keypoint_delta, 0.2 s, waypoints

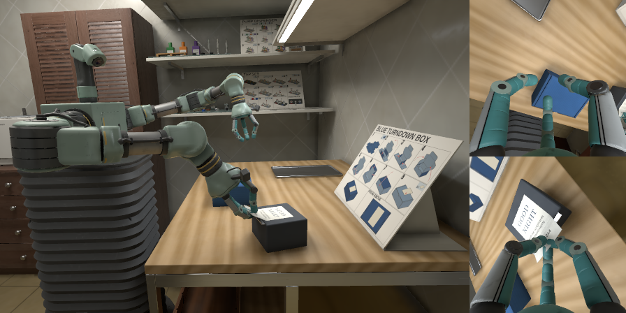R 28 279 660, 57 81 15, -78 59 -21, 1, tips 0 -10 147, 5 4 146, -8 5 145. L 50 158 1195, 21 97 -12, 85 -24 -47, 40, tips 0 28 146, 24 -14 146, -24 -14 146. Base. Camera 1218, -1 20 98, 100 4 0

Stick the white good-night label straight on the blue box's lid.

R501482500497502499504497501t500508496i493495495m505497497 L500500500503498498496501502t500500500i500500500m500500500 B500500500
